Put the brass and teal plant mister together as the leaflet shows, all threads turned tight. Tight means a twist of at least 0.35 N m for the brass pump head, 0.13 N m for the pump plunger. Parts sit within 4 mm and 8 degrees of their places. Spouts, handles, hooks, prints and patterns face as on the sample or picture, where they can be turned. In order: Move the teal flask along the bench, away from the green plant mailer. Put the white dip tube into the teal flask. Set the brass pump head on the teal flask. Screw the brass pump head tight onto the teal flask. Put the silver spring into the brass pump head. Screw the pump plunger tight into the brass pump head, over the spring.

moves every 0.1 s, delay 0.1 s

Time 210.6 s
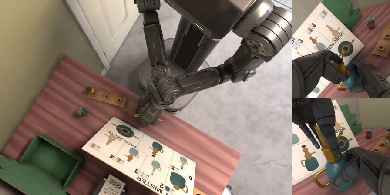C580 R502764274523554419404500472068t513496605i517577606m503578606r489577603l476576592e501718386 L501747276500600500565500576028t516480604i518441605m503437605r489442602l476440592e587717316

L502499501500535500500t497476492i499513497m501510498r501503499
L503499501500535500500t494484495i499508498m501508498r501502500
L503499501500535500500t493489497i499506499m501506499r501501500
L503499501500535500500t491493498i500504499m501505499
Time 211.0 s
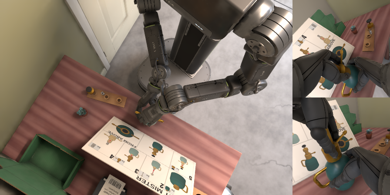C580 R502764274523554419404500472068t513496605i517577606m503578606r489577603l476576592e501718386 L502747276500600500588500547028t517480604i517441605m503438606r489443602l476443592e594715303

L503499500500534500500t492495499i501503500m501504499
Rt500545496i500474498m501487499 L503499500501530500500t492496499m501505499
L503500501501525500500t489491498i501507499m501506498
L502500501500517500500t487488496i501509498r500501500
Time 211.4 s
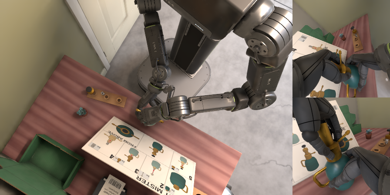C580 R502764274522554419404499473068t514496605i518577606m503578606r490576603l476576592e501718386 L503747276500600500599500515030t520481604i516438606m503438606r490443602l476443592e599710290

Lt486486496
Li502510498m500506498r500501500
Lt485483495i503512498m501508498r500502500
Lt484481493i503513497
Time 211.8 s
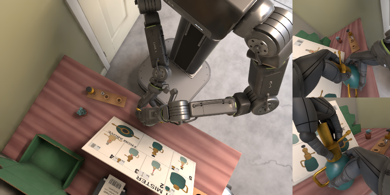C580 R502764274521554419403499474068t514496605i518577606m504578606r490576603l476576592e502718385 L503747276500600500600500505029t521480604i515438605m503438605r490444602l476443592e599708286

Lr500503499
hold
Li502513498m500509498
hold
Lt484480493m501509497
Rt497545496
Lt485482494
L501500502500501500500t494491498i501506499m500504499r500501500
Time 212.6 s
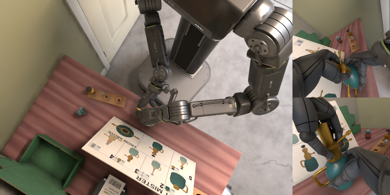C580 R502764274521554419403499474068t514496605i518577606m504578606r490576603l476576592e502718385 L503747276500600500600500506029t521480604i516439605m504438605r490445602l476443592e599708285

L501500502500498500500t500499500i500500501m499500500r500499500
L501500502499492500500t499501500i500499500m500499500l500499500
L500500502499485500500t498502500i500499500m500498500r500498500l500498500
L499497502499484500500t498503500i501499499m500498500r500497500l500497500
